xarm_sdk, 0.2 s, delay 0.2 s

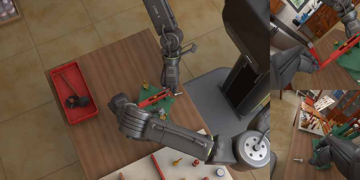R 358 -18 93, -10 6 -99, 54 84 0, 15, tips 13 20 105, 13 58 105, 5 37 62, -8 34 55, -18 33 50. L 578 41 248, 0 0 -100, -4 100 0, 0, tips 13 -31 105, 14 -47 105, 5 -37 62, -8 -34 55, -18 -33 50. Base. Camera 664 347 1148, -14 -36 -92, -90 43 -3
right.set_servo_cartesian([357.7, -17.7, 93.3, -179.8, -6.4, 147.5])
right.set_gripper_position(153)
right.move_thumb(12.8, 20.4, 104.7)
right.move_index(12.6, 58.2, 105.1)
right.move_middle(5.3, 36.8, 62.0)
right.move_ring(-8.5, 33.9, 55.5)
right.move_little(-17.9, 32.8, 50.3)
left.set_servo_cartesian([578.1, 40.9, 248.2, 180.0, 0.0, -177.7])
left.set_gripper_position(0)
left.move_thumb(12.7, -31.3, 104.7)
left.move_index(13.6, -47.3, 105.3)
left.move_middle(5.5, -37.0, 62.0)
left.move_ring(-8.2, -33.5, 55.4)
left.move_little(-17.6, -32.7, 50.0)
base.move(0.0, 0.0, 0.0)

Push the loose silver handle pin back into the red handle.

right.set_servo_cartesian([351.7, -15.1, 50.6, -180.2, -6.7, 164.6])
right.move_thumb(12.8, 20.4, 104.9)
right.move_index(13.1, 57.9, 105.8)
right.move_middle(5.2, 36.8, 62.1)
right.move_ring(-8.5, 34.0, 55.2)
right.move_little(-17.6, 32.8, 50.4)
left.set_servo_cartesian([578.1, 41.0, 248.2, 180.0, 0.0, -177.7])
left.move_thumb(12.5, -31.3, 104.7)
left.move_index(13.4, -47.2, 105.5)
left.move_middle(5.5, -36.8, 61.6)
left.move_ring(-8.2, -33.5, 55.3)
left.move_little(-17.4, -32.7, 49.9)
base.move(0.1, -0.1, 0.0)
